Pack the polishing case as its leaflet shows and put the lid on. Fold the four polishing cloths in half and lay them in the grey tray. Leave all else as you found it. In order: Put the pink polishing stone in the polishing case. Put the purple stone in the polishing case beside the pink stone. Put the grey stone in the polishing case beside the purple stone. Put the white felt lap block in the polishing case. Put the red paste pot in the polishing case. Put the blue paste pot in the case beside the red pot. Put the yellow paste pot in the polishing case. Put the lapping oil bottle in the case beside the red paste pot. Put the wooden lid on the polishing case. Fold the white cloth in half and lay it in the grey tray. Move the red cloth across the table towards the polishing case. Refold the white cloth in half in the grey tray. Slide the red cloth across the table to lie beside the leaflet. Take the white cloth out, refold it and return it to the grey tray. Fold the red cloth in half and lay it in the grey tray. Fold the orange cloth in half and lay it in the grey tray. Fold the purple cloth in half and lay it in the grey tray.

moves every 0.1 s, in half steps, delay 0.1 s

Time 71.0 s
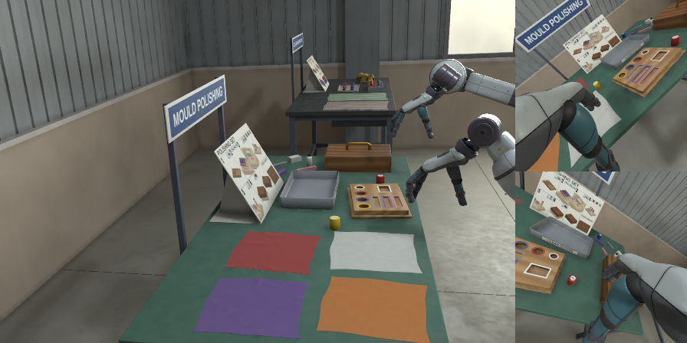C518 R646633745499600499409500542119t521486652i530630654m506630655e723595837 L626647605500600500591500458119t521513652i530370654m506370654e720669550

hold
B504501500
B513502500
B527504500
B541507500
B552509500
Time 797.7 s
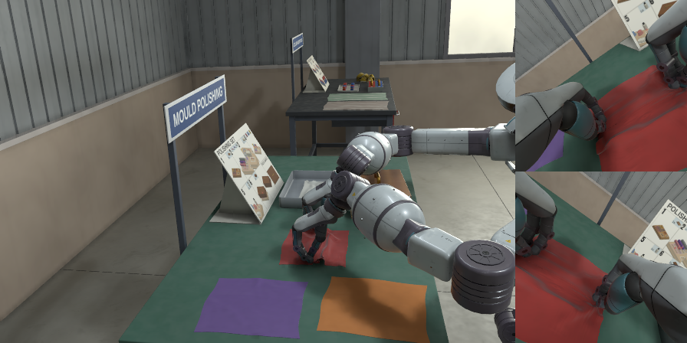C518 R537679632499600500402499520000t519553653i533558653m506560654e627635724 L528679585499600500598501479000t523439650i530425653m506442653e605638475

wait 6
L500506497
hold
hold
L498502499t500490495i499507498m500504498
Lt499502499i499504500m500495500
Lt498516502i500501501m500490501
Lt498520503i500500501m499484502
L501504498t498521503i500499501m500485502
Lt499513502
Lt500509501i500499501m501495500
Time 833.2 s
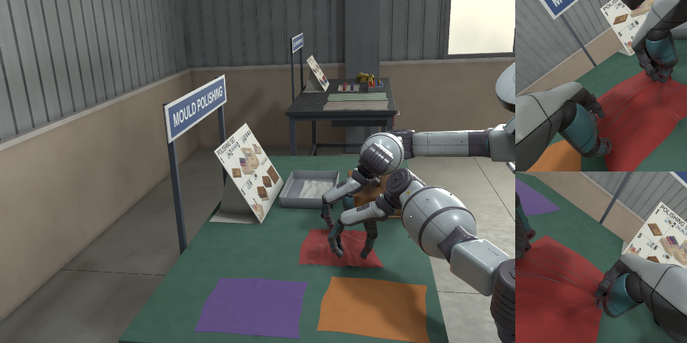C518 R553677628499600501402499521000t522551652i529568654m506566653e630639726 L556673578489599503597512480047t521476654i530409655m506409655e619641460

L473498508497500490500
L474500506497500490500
L477506506500500490500
L481510503499500492500
L486510502499500494500e491496509
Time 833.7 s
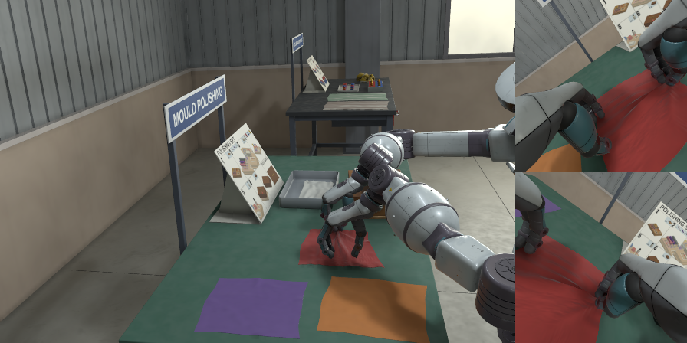C518 R553677628499600501402499521000t522551652i529568654m506566653e630639726 L550674580497600501598503480047t521476654i530409655m506409655e614641465

hold
L497502500
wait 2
L500500500
L500502500
L500504500
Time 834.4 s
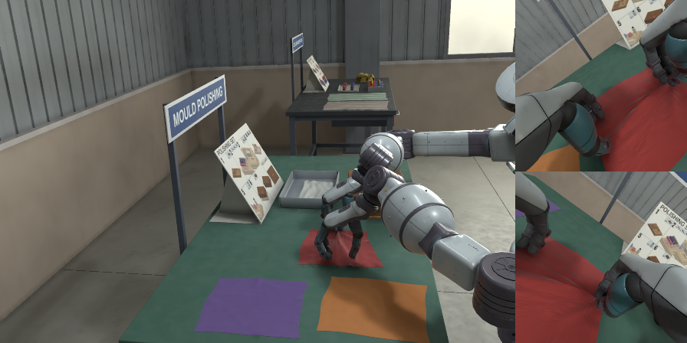C518 R553677628499600501402499521000t522551652i529568654m506566653e630639726 L549675580499600500598501480047t521476654i530409655m506409655e613641466

L499508502
L498512503
L498514503
L499512502
L500508500
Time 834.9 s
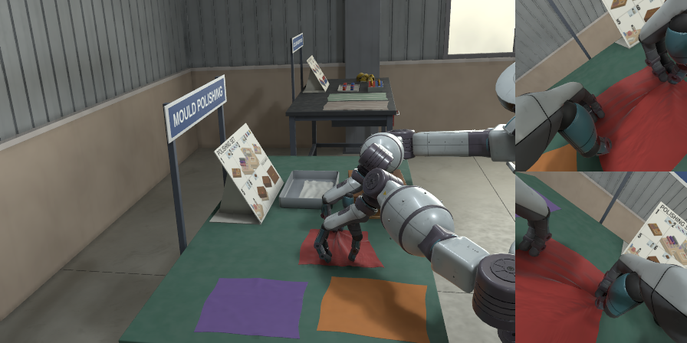C518 R553677628499600501402499521000t522551652i529568654m506566653e630639726 L548678580499600500598501480047t521476654i530409655m506409655e613642466

hold
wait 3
L500504500
L500506500
L500506500
L499506502
